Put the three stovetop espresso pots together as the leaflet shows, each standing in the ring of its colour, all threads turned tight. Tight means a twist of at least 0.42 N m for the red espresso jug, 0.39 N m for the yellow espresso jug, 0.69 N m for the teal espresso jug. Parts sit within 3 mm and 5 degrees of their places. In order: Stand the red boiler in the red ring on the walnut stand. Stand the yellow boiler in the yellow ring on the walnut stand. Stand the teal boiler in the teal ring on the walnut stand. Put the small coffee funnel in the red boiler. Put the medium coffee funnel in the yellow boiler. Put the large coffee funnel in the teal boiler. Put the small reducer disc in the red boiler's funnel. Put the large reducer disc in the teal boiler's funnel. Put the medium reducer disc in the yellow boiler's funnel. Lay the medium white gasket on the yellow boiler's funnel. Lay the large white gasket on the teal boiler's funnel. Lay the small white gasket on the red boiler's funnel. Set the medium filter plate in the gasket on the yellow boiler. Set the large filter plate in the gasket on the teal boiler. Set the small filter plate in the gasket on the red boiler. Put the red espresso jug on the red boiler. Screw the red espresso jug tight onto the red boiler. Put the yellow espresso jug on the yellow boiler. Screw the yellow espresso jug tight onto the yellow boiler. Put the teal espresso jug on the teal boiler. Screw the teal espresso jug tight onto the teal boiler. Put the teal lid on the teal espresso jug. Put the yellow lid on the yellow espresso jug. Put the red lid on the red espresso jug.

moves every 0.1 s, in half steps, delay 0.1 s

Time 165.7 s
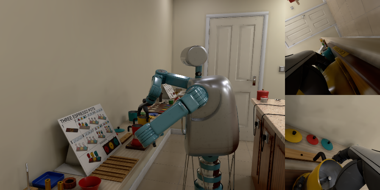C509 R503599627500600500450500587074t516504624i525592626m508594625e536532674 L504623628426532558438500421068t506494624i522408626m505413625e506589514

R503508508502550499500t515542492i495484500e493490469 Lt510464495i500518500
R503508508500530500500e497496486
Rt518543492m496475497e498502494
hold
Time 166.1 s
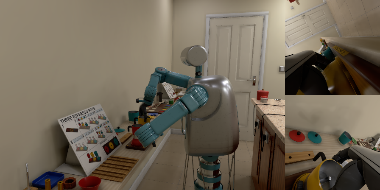C509 R503598627500600500474500597074t515504624i525592626m508594625e534528666 L504623628426532558438500421068t505493624i523407626m505414625e506589514

hold
R504506505499498498500
R505504507499486498500t513532496i497488500m498481498
R504504505500490500500t503511500i499496500m499494500
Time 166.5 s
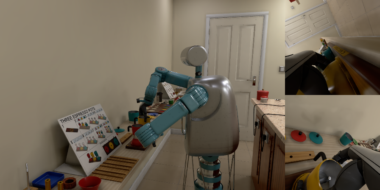C509 R503598627500600500468500595074t518504624i524592626m506594625e534527667 L504623628426532558438500421068t504493624i523408626m505414625e506589514

R501502504500498500500t496500500i501500500m501501500 Lt513464495i499519500m501515497
Rt495499500i501501500m501502500
R499502504500504500500t496500500i500502501m501503500
Rt497500500i500503501m500503500
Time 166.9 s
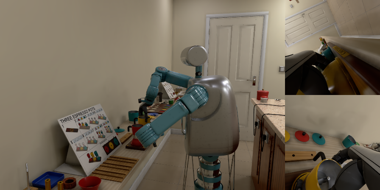C509 R504599628501600500464500593080t518499624i525593626m507595625e535527668 L505623628425532557440500420068t506493624i523407626m505414625e507589514

Rt497496500i500504501m500506500
Rt497490499i499509498m499509500
Rt498490499i499508498m499506500
Rt500495500i499507498m499502500
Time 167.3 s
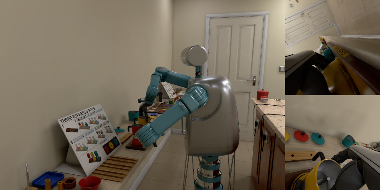C509 R504599628501600500465500593095t515492624i525600626m507603625e535527668 L505623628424532557440500420068t506493624i523408626m505414625e507590514

Rt501501500i499503499m500499500
R500498500500484500500t501503501i500499500
R502498499500462500500t500504501i500498501m500498500
R504500499500464500500t500509501i500493501m500493500
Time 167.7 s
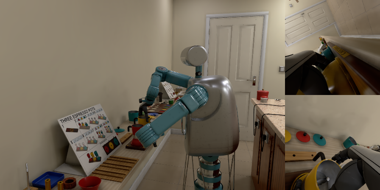C509 R504598628500600500457500590096t515491624i524604625m506603625e535527669 L505623628424532557440500420068t506493624i523407626m505414625e507590514

R502502499t500514500i500488500m500488500
R498504501t500512500i500488500m500487500
Rt500497500i500491500m500495501
Rt500505500i500500501m500499500
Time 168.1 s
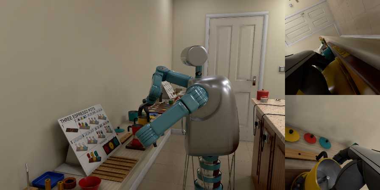C509 R504599628500600500446500584078t515499624i524593625m506593625e536526672 L505623628424532557440500420068t506493624i523407626m505414625e507590514

Rt501522501i499494501m500493500
Rt502540497i499487500m500486498
Rt503545494i499481499m500481497
Ri499481500m500480497 L503514497t508476499i500513501m500510499
Ri498480500 L503508497t502494501i500503501m500502500
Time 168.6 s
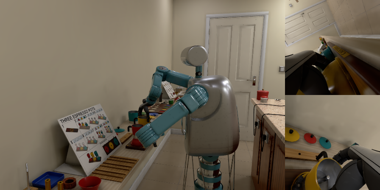C509 R504599628500600500446500584075t515502624i524592625m506592625e536526672 L504623628424532557440500420068t506493624i523407626m505414625e507590514

Rt503542494 L503504497t500501500i500499500m500499500
Rt503541494 L503506497t500501500i500499500m500499500
Lt500502500i500498500m500498500
R498500501t503539495i498481500m500481498 L501508497t501502500i500498500m500498500
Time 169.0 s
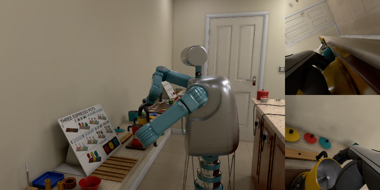C509 R504599628500600500446500584075t515502624i524592625m506592625e536526672 L505624627424533556440500420072t505496624i522405626m505412626e507589514

Lt504507500i500495500m501491499
R500498500t503537496i498482500m500482498 L500506500t508515499i501491499m502483499
R500496500t502536496i499483500 L500504500t509514499i501492499m502483499
Rt502535496m500483498 Lt506508499m501491500
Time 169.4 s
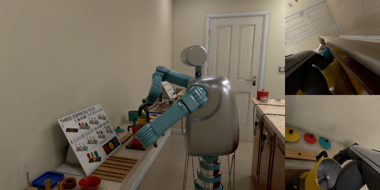C509 R504599628500600500447500585075t515502624i524592625m506592625e536526672 L505625627424534556441499419088t508504624i523399626m505402625e507590514

R500496500 Lm500499500
Lt501500500
Lt501500500m500502500
Rt502534497i498483500
R500498500500494500500t502533497
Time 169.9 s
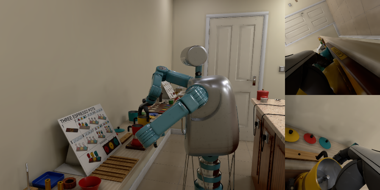C509 R504598628500600500447500584075t516502624i524593625m506592625e536526672 L505625627424534556441499419096t514511623i523396625m506394625e507590514

R500498500500480500500i498484500m500484498 L500502500
R500498500500458500500t501533497 L500504500
R500498500498428501500e528486554
R501498502498408501500
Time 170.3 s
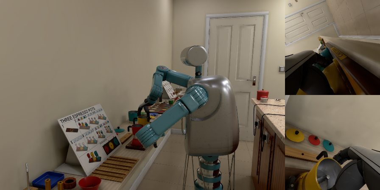C509 R504598628500600501434500575076t516502624i524593625m506592625e538525675 L505625627424534556441500420096t515511623i523396625m506394625e507590514

R501498502500400500500e551490581
R501498502500396500500
R500496500500396500500e561504580
R500496500498400501500
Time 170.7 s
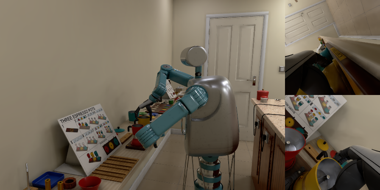C509 R504599628500600501401500512075t516502624i524593625m506592625e548524691 L505625627424534556441500420096t515511623i523396625m506395625e507591514

R500498500498412501500e546494545
R501500502497422499500e530480517
R498498501499432498500
R498496501498446501500
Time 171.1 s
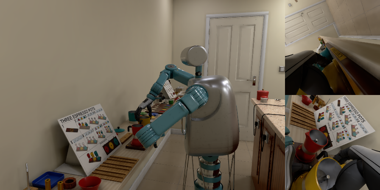C509 R504599628500600501415501447076t516503624i524593625m506593625e557522700 L505625627424534556441500420096t515511623i523396625m506395625e507590514

R498496501498464501500t500532497
R498500501500482500500
hold
R500500500e498494494
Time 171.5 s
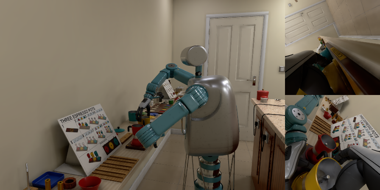C509 R504599628499600500434500425075t515502624i524593625m506593625e558522701 L505625627424534556441499420096t515511623i523396625m506395625e507590514

R500500500
hold
hold
R500500500500476500500e499536515 Lt500491501i500505500m500506500
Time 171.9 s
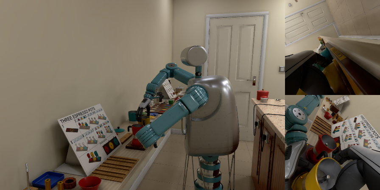C509 R504599628500600500434500425075t515502624i524593625m506593625e558521700 L505625627424534556441499420096t515511623i523396625m506395625e507590514

R498500501500452500500e496572525 Li500505500
R499502503499454498500e494570519 Lt500492501i501503500m500506500
R501504502500476500500 Lt500495500i501494498m500506500
Lt500495500m500506500
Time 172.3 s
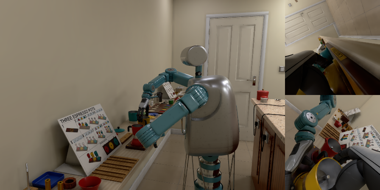C509 R504599628500600500454500411075t515503624i524593625m506593625e557532704 L505625627424534556441500420086t515503624i523403627m506400625e507590514

R501504502t500531498i499484501 Lt501500500m500506500
Lt500501500i500496499m500505500
Lm500505500
Lt500491501i500501500m500503500
